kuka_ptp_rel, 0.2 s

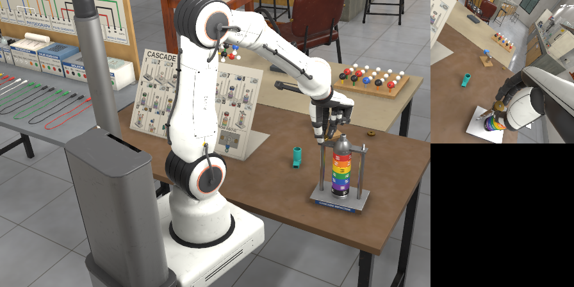R joints 9 3 128 37 21 -62, 578 -9 235, 0 1 -100, 98 20 0, 23, tips 20 45 176, 34 90 178, 8 88 177, -13 59 81, -31 59 73. Torso joints 572. Base. Camera -611 -814 1083, 58 63 -52, 71 -70 -7

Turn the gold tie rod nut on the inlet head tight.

GRIP(26.9)
SET_thumb({thumb_x -0.5, thumb_y -1.2, thumb_z 0.2})
SET_middle({middle_x 0.0, middle_y 0.9, middle_z -0.1})
